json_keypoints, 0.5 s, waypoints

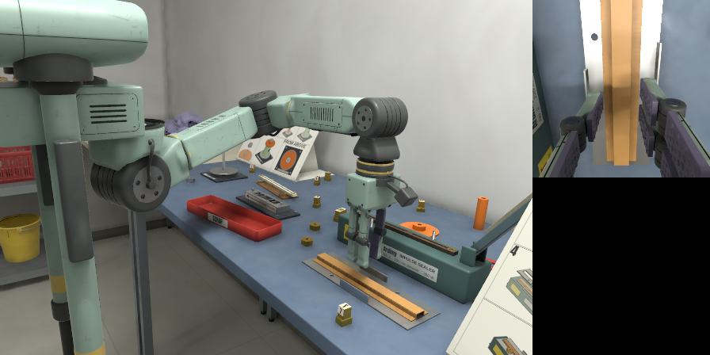R 563 -291 921, 0 0 -100, -100 2 0, 34. Base. Camera 17 -745 1246, 55 79 -27, 82 -56 2
{"arm": {"points": [563.4, -289.9, 1041.1, 590.4, -291.1, 921.1, 536.6, -289.9, 921.1]}, "base": [0.0, 0.0, 0.000]}

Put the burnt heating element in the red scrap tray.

{"arm": {"points": [616.4, -312.2, 1116.4, 643.4, -312.2, 996.4, 589.6, -311.4, 996.4]}, "base": [-0.1, 0.1, 0.000]}
